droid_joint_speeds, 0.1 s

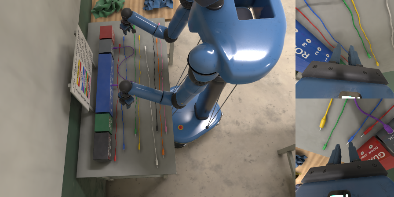R joints 26 9 100 -4 -98 19, 476 -429 935, 14 -15 -98, 72 69 0, 27. L joints -13 6 105 -8 -105 56, 480 154 934, 12 11 -99, -71 70 0, 26. Torso joints 771. Base. Camera 276 700 2343, 4 -38 -92, -100 4 -6

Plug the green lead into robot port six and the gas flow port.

[0.15, 0.04, -0.07, -0.08, -0.02, 0.52, 0.72, 0.26, -0.09, 0.10, -0.07, -0.07, 0.45, 0.72, 0.000, 0.000, 0.000, 0.00]
